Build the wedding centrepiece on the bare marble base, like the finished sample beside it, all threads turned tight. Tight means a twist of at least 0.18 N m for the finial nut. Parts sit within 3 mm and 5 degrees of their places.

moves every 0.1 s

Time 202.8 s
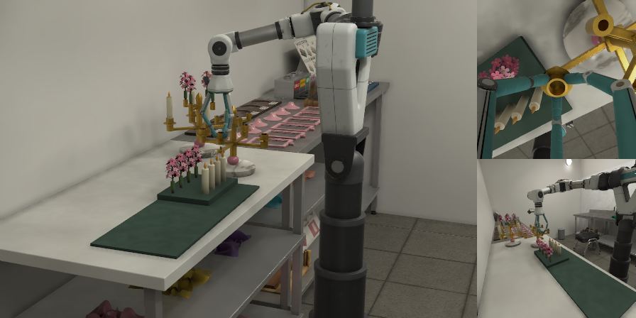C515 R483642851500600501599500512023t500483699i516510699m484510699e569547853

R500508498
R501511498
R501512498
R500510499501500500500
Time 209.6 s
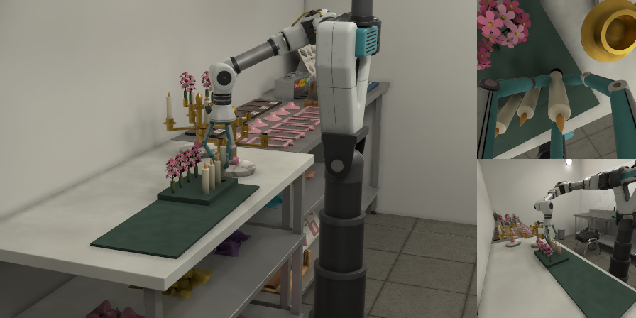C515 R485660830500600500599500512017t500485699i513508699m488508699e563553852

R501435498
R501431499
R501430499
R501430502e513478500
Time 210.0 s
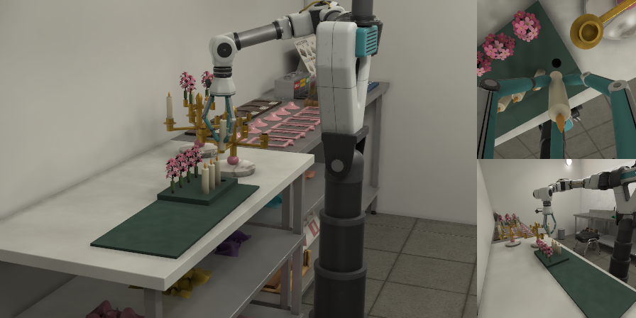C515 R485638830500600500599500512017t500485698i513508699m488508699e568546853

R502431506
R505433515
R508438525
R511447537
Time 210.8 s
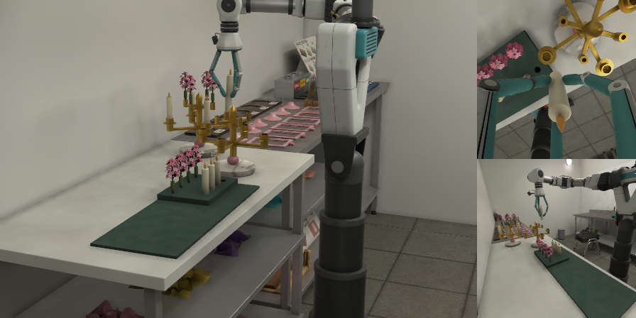C515 R491608855500600499599500512017t500485698i513508699m488508699e579539853

R518497565
R518500565
R518502565i487491494
R517506564
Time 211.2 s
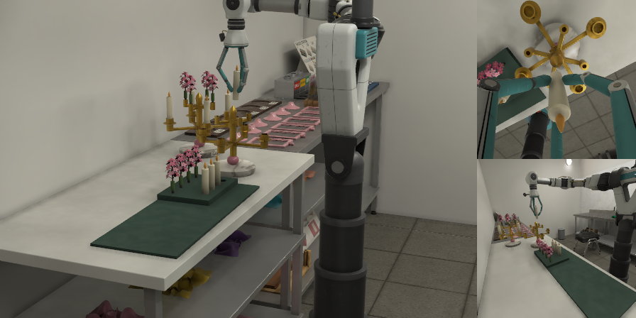C515 R496608878500600499599500512017t500485699i513508699m488508699e582540853

R517511563
R516520559
R515530554
R513540544e485510501
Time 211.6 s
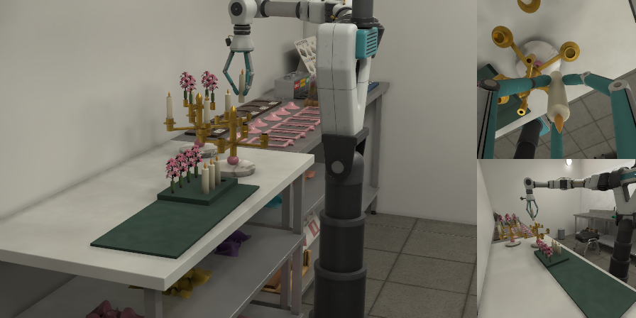C515 R501616898500600499599500512017t500485699i513508699m488507699e580542853

R510547532
R506546519
R504540509
R502528502
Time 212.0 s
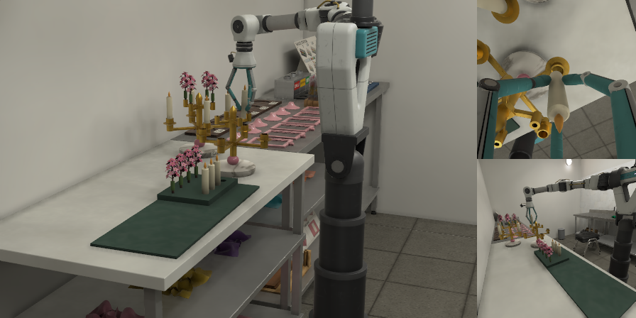C515 R503631905500600499599500512017t500485699i513508699m488507699e576546854

R501514499
hold
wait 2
R501499498
hold
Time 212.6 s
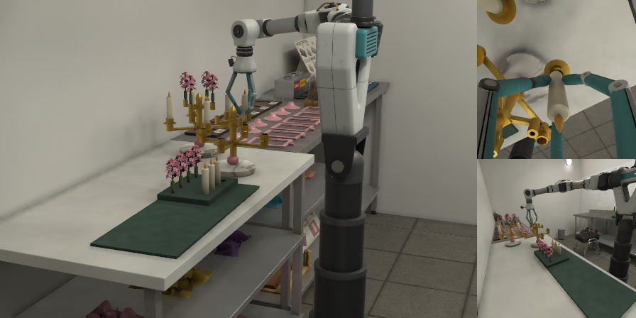C515 R503634905500600500599500512017t500485699i513508699m488507699e576547854

R501500498500500499500
R501502498500500497500
R501505498500500496500
R501508498
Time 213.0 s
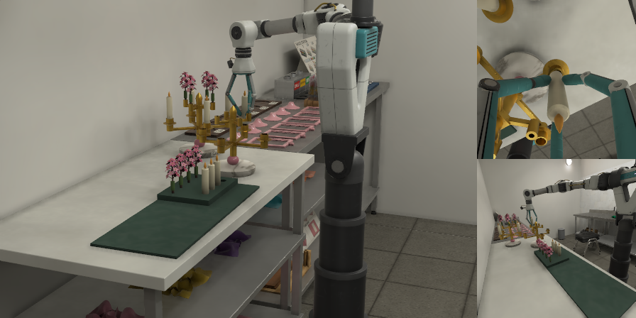C515 R503635905502600499599498512017t500485699i513508699m488507699e574548854

R501510498
R501510498
R501510498
R500510498
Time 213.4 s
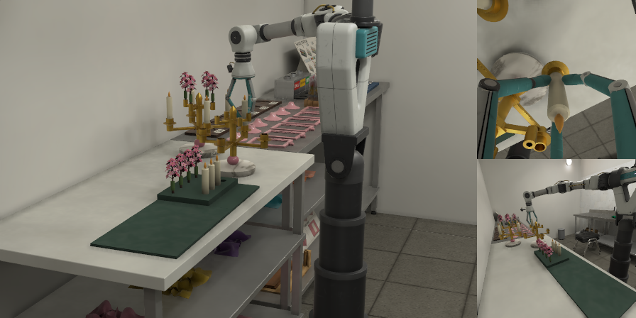C515 R503639905504600499599496512017t500485699i513508699m488507699e573549854

R500508498
hold
hold
hold
Rt500504499i493496498m506496498
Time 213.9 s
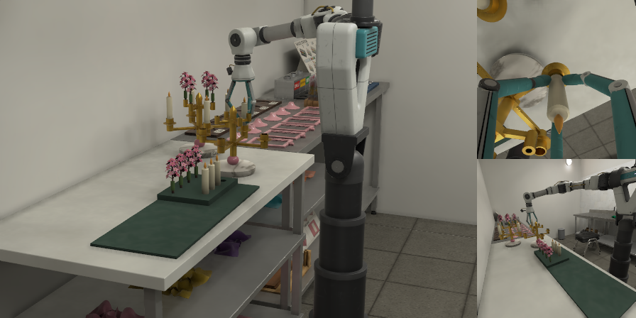C515 R503641905503600500599497512017t500485699i513508699m487508699e572550853

Rt500501500i499500500m500500501
Rt500499500i501500500m499501500
Rt500498500i501501500m499501500
Rt500498500i502501500m498501500
Rt500498500i502501500m498501500
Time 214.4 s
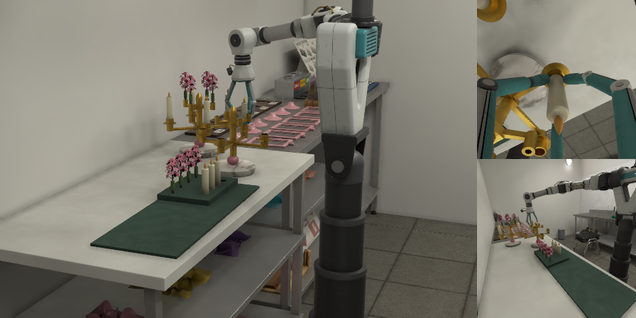C515 R503641905504600500599496512023t500482699i515509699m485509699e572550853

Rt500492500i508504500m492504500
Rt500488500i511506500m489506500
Rm491505500
hold
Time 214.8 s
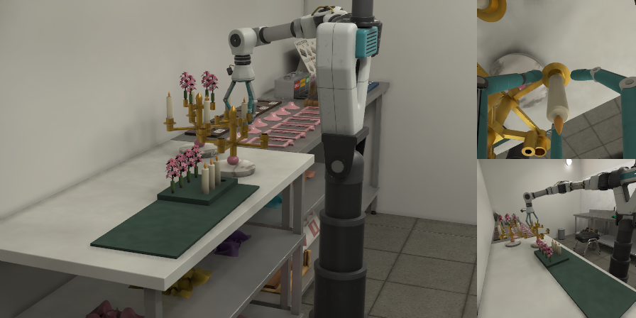C515 R503641905504600500599497512047t500470699i526515699m474515699e572550853

Rt500498501m498501500
hold
R501491498
R501479498
R501463498
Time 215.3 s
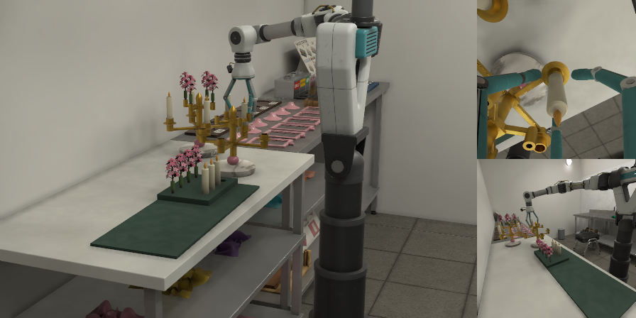C515 R503638905504600500599497512049t500469700i527516699m473515699e573549854

R501447497
R500437494
R498432488
R495439475500500500500
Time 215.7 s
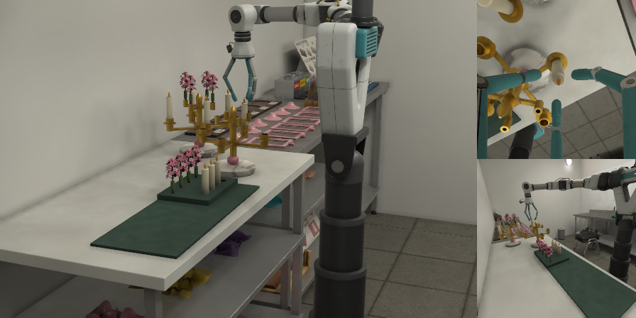C515 R503621904503600500599497512049t500469700i527516699m473515699e575543853

R491451460
R487470446500500500500e511489499
R484488437
R483504432500500501500
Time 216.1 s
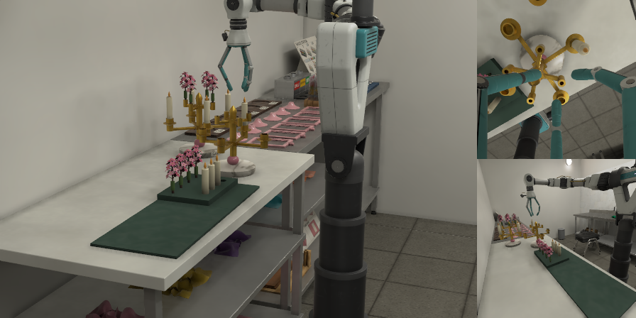C515 R498609887503600500599497512049t500469700i527516699m473515699e579539853

R483514431
R483519431
R483522431
R483523431
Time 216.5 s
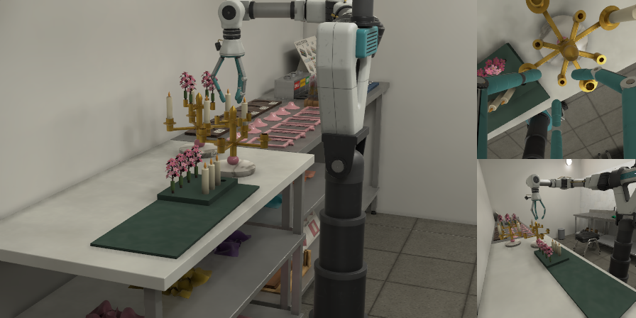C515 R492616864502600501599498512049t500469700i527516699m473515699e580540853

R483523431499500501500e487503500
R483523432e483500499
R483524432
R483526433499500501500
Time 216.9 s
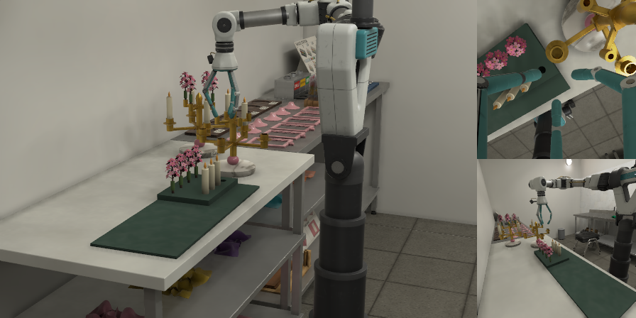C515 R486624842501600501599499512049t500469700i527516699m473515699e574540853

R484530435
R486535441
R488540448499500501500
R491541461
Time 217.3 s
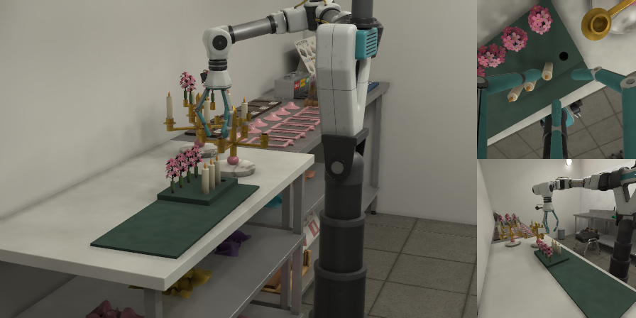C515 R482636823501600500599499512049t500469700i527516699m473515699e564543852

R495538476e484512498
R498528487e491509499
R500516495500500501500e498505500
hold
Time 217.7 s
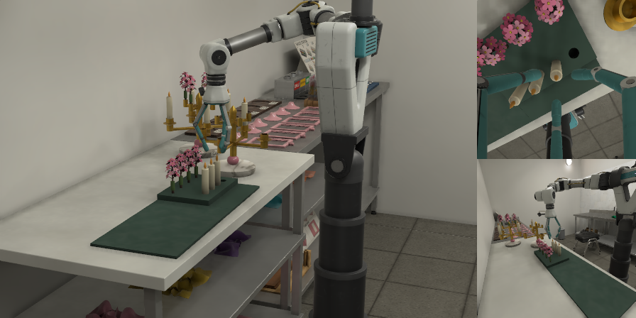C515 R481646819500600500599500512049t500469700i527516699m473515699e559546851

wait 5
R500498499
hold
hold
R500511498t500506500i496498500m504498500
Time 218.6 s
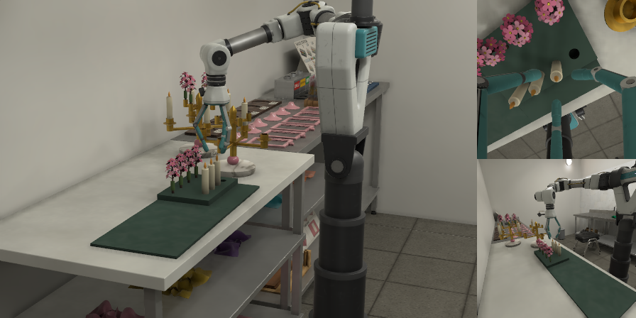C515 R480646819500600500599500512049t500469700i527516699m473515699e559546851

R501525498
R501542499t500506500i496497500m504498500
R501551499t500506500i496497500m504497500
R501551499t500506500i496498500m504497500
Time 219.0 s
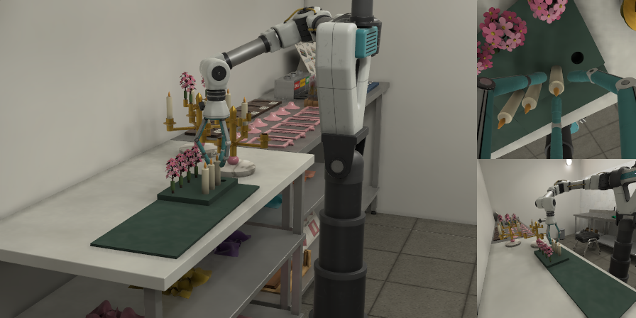C515 R480657819500600500599500512035t500477700i521512699m478513699e556551851

R501545498t500506500i496498500m504498500e490517497
R501533498t500506500i496498500m504498500
R501521499t500506500i496498500m504498500
Rt500506499i496498500m504498500
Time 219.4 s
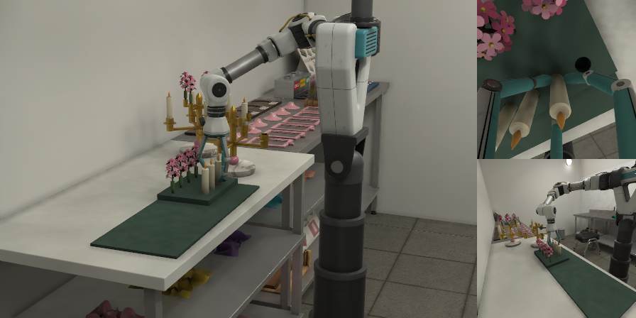C515 R480671819500600500599500512021t500486700i516509699m484509699e553555849

Rt500506499i496498500m504498500
Rt500501500i496498500m501500500
Rt500503499i497498499m504498499
Rt500507497i492495496m509494496
Rt500512496i487492495m514492495
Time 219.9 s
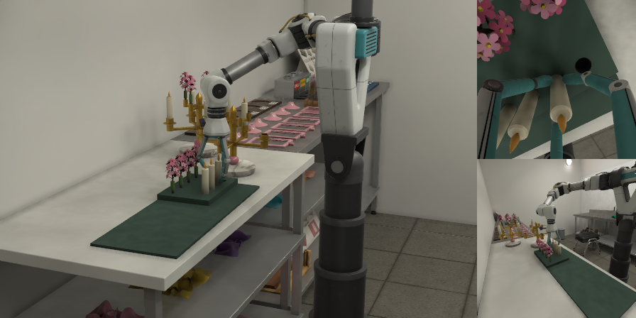C515 R480671819500600500599500512018t500488699i514508699m485508699e553556849

R500493498m514492495
R501482498t500511496
R500466501
R499452506500502500500
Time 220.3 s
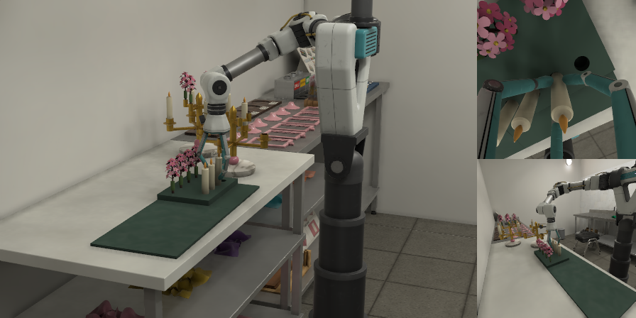C515 R481667819500600500599500512016t500489699i514508699m486509699e554554850

R497444515500503499500
R495442524500504499500
R493444535500505499500
R491448542500505499500e512483502
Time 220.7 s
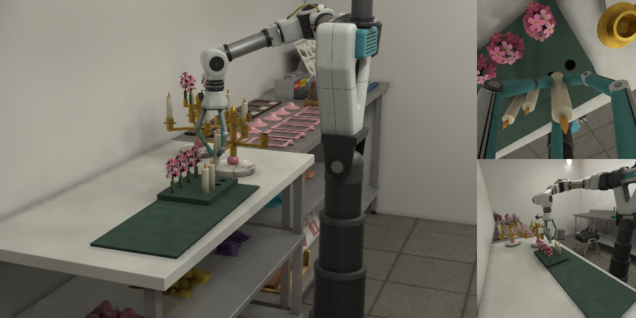C515 R479649826500600500600500508016t500489699i514508699m486509699e559548851

R490453548500505499500
R489458552500505499500
R488461555500505499500
R488463556500504499500
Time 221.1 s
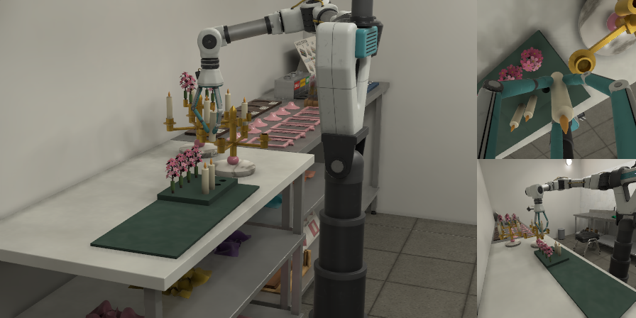C515 R475634844502600499600498502016t500489699i514508699m486509699e561543851

R488464556501504499500
R488465557501504499500
R488466558501505499500i486492495m513491495
R488470559501505499500
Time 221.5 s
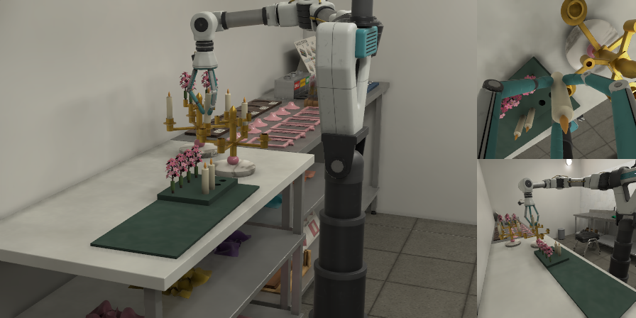C515 R471623863503600499600497497016t500489699i514508699m486509699e557541850

R489480558501506499500
R489493555501506499500
R491511546501506499500
R493528534501505500500
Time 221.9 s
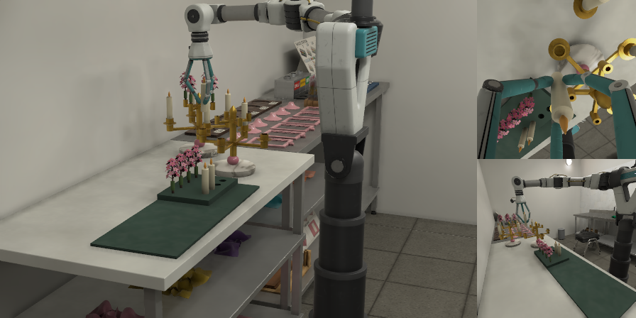C515 R466620882504600498599495490016t500489699i513508699m486508699e546542847

R496536521501504500500
R499535510501503500500
R500526503
R501515499
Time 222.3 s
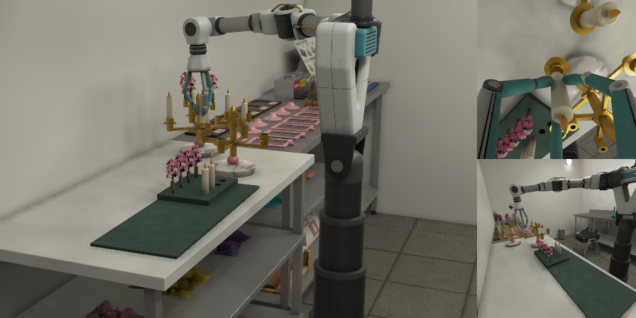C515 R465631888505600498599495486016t500489699i513508699m486508699e540549844

hold
hold
hold
R501498498
hold
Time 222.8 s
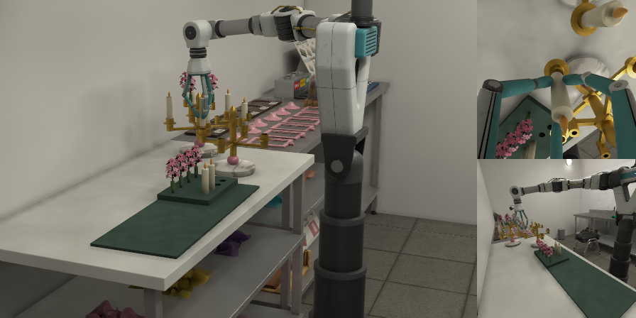C515 R465633888505600499599495486016t500489699i513508699m486508699e540549845

R501501499501500499500
R501504499t500509498m514492495
R501507499
R501509498
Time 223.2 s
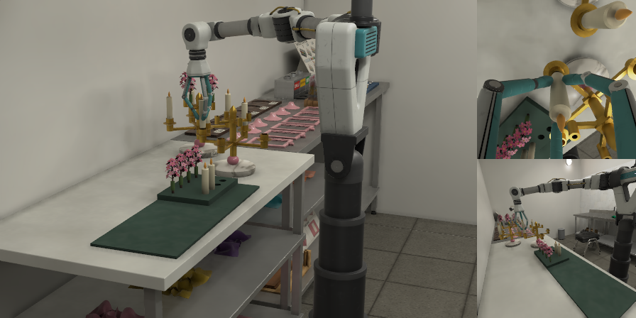C515 R465635889505600499599494486016t500488700i513508699m486508699e539550844

R501510498
R501510497
R501510497
R501510498
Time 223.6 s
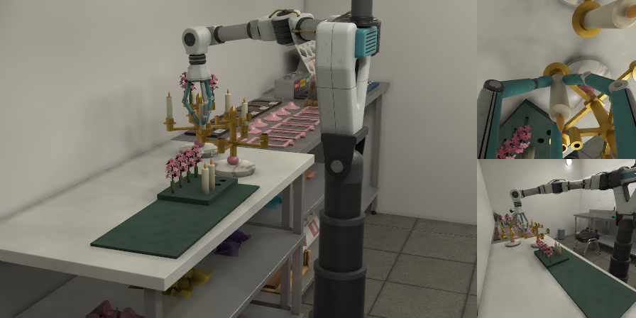C515 R465639889506600499599494486016t500488700i513508699m486508699e538552844

R501506498
hold
hold
R501500498500500499500t500508497i490494496m511494496
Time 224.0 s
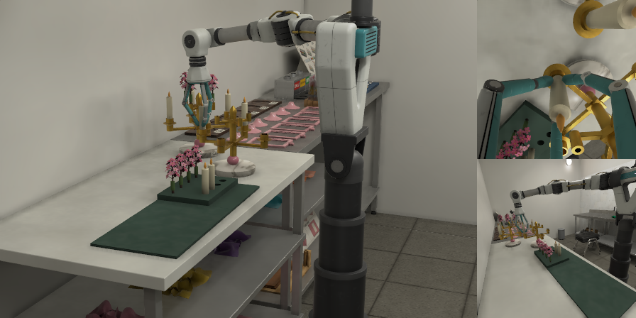C515 R465641889505600499599495486016t500488700i513508699m486508699e538553844

Rt500503499i497498499m504498499
Rt500499500i501500500m499500500
Rt500498500i501500500m499500500
R502499498t500498500i501501500m499500500
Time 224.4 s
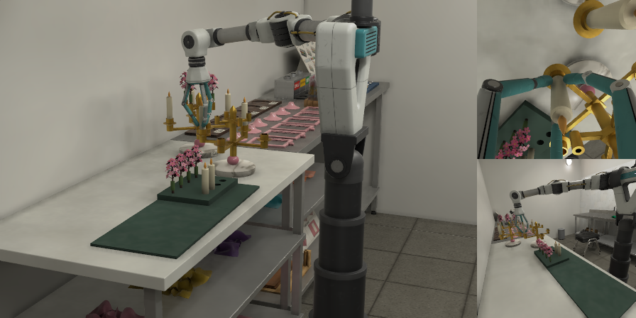C515 R465641889506600499599494486020t500487699i515509699m484509699e537554843

Rt500498500i502501500m498501500
Rt500493500i504503500m495503500
Rt500487500i509505500m491505500
Rt500485500i511506500m489506500
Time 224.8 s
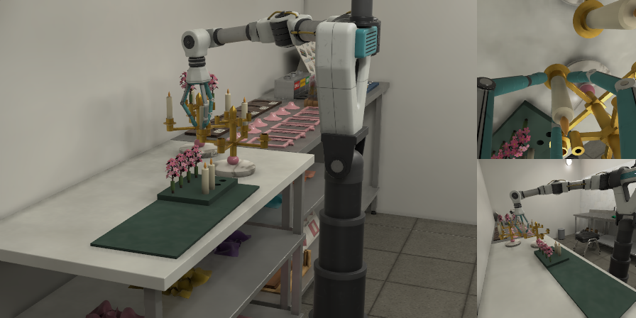C515 R465641889506600499599494486039t500475700i522513699m476513700e537554843

Rt500491500i507503500m494504500
Rm499501500
hold
R501496498
R501485498
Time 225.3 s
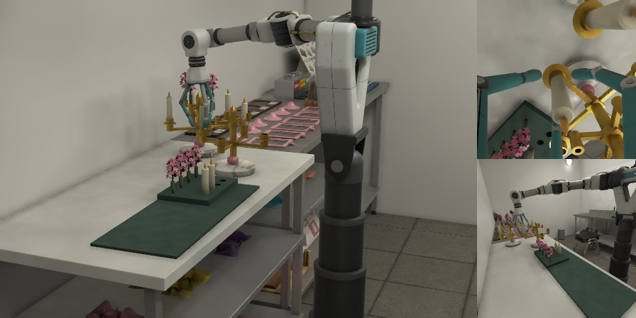C515 R465640889506600499599494486049t500469700i527515699m473516700e537553843

R501472497
R502454497
R502442495500499501500
R503440488500496501500e509471503
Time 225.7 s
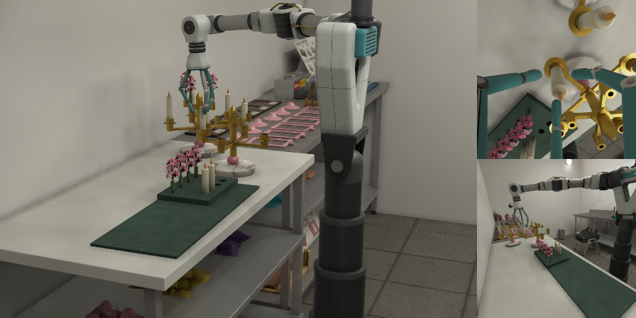C515 R465626888506600499599494487049t500469700i527515699m473515700e539547844

R504446477500493501500e516471505
R507463461500489501500e525477509
R508480446499487501500e531485510
R510499436499487501500
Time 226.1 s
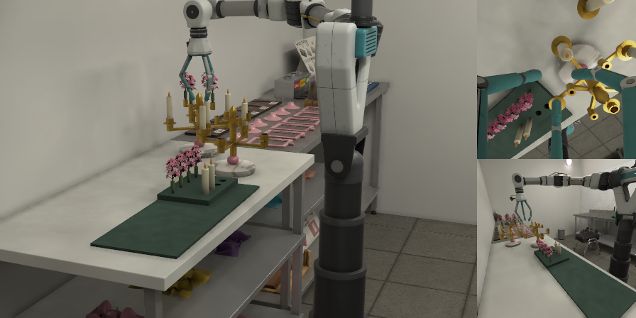C515 R467615876504600500600496499049t500469700i527515699m473515700e548538847

R510511432499487501500
R510519430499488501500
R510523430499489501500
R510525431499490501500
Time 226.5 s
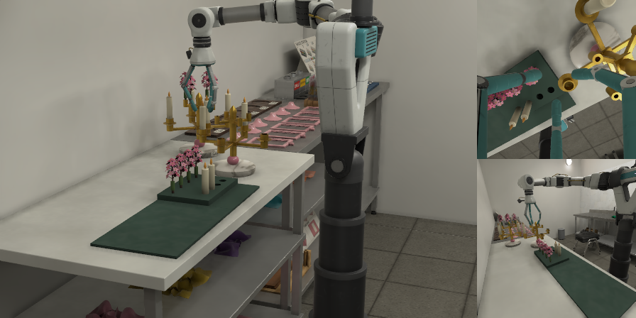C515 R470621853503600501599497513049t500469700i527515699m473515700e556539850

R510526431499490501500
R510526431499490501500e502506501
R510527432499490501500
R510528432499489501500
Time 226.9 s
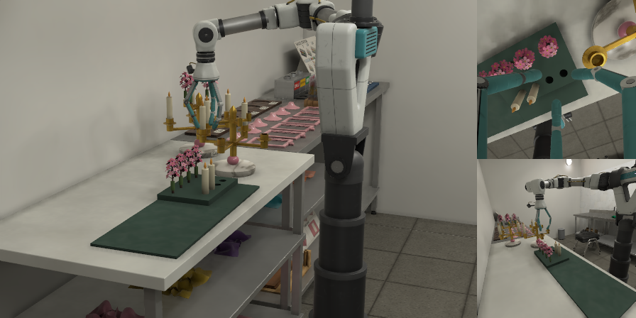C515 R473631831502600501597498524049t500469700i527515699m473515700e557541850

R510528434499488502500
R509528439499489501500
R508527447499492501500
R506525461500495501500
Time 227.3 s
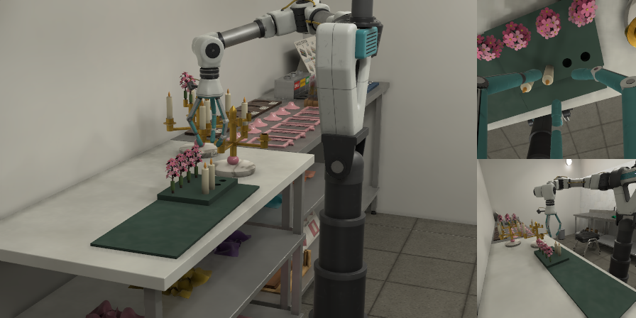C515 R476639814500600500594499534049t500469700i527515699m473515700e553543849

R504522475500497501500
R502514487
hold
R501501497
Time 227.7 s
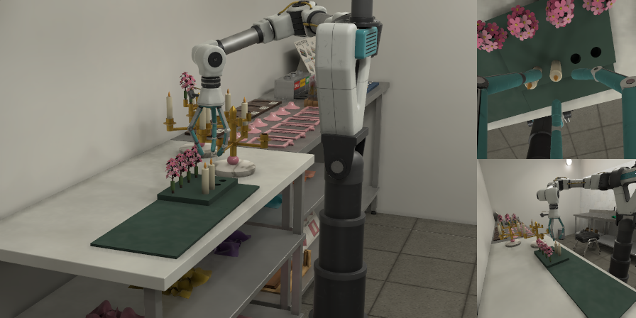C515 R476645808500600500593500537049t500469700i527515699m473515700e550546849

hold
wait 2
R500512499t500505500i496498500m504497500e499503500
R500526499e495510499
R500543499500499499500t500505500i496498500m504498500e491516498
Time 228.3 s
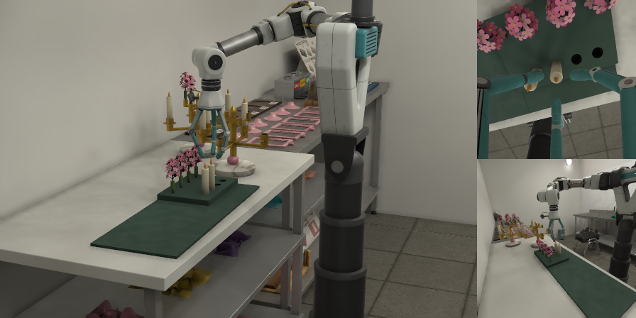C515 R476649808500600500593500537041t500473700i524514699m476513700e550547848

R500551499t500505500i496498500m505498500
R501552499t500505500i496498500m505498500
R501545499t500505500i496498500m504497500
R501533499500500501500t500505500i496498500m504497500
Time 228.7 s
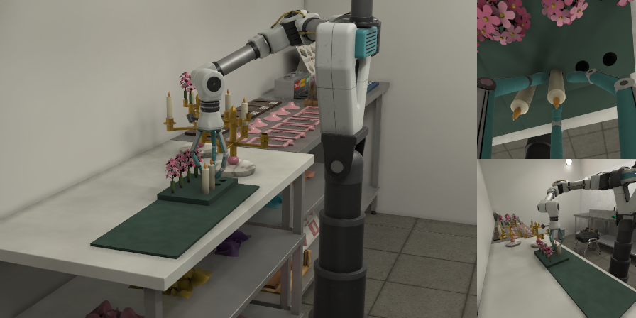C515 R476666807501600500593499538029t500480700i519511699m482511700e545554847

R501521499t500505500i496498500m504497500
R501510499t500505500i496498500m504498500
Rt500505500i496497500m505498500
Rt500500499i496497500m501500500
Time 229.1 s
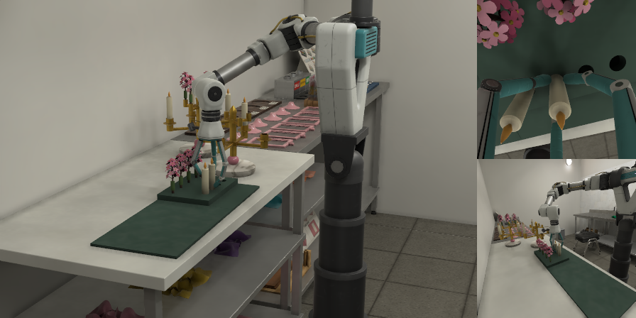C515 R476671808500600500593500538019t500485700i515509700m486508700e545557846

Rt500502499i499499499m502499499
Rt500507498i494497498m508495497
Rt500510498i491495497m511493496
R500494498i491495497
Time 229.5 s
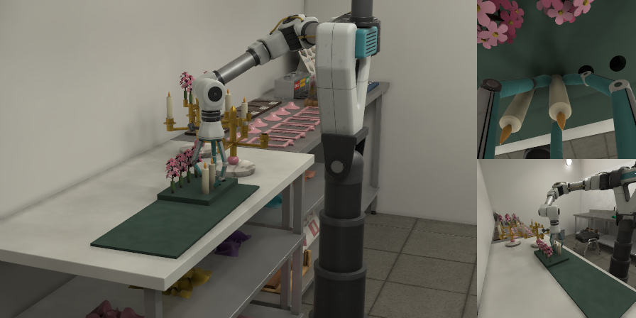C515 R476671808500600500593500538018t500486699i514508699m486508700e545557846

R501484498
R503475502
R507470507t500507497
R514468517500498500500
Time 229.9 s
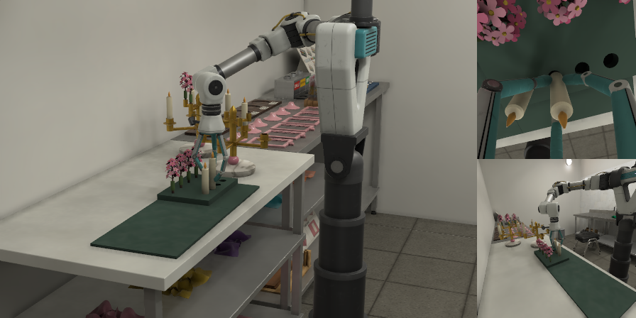C515 R477665809500600500593500537017t500487699i514508699m486508700e547554848

R522466528500497499500
R529463538501495500500
R534462544501494500500
R537461547501494500500e559485509
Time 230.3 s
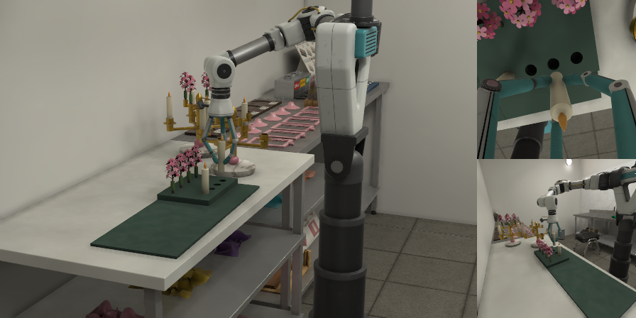C515 R485654820500600501591500542017t500487699i514508699m486508700e562550852

R538462548501494499500
R537462548501495499500
R538463548501495499500
R538463549501494499500
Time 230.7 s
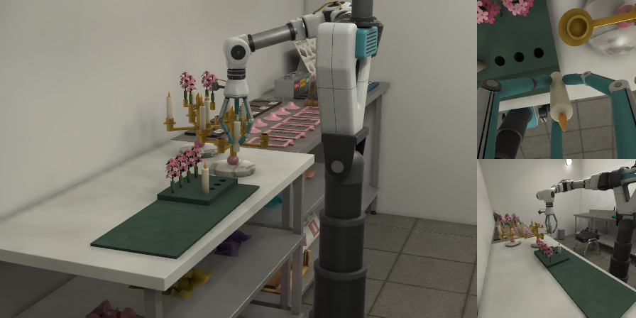C515 R497642837500600501588500548017t500487699i514508699m486508700e582546854

R539463549501494499500
R538465550501494499500
R539468550501494499500
R537477548501493499500
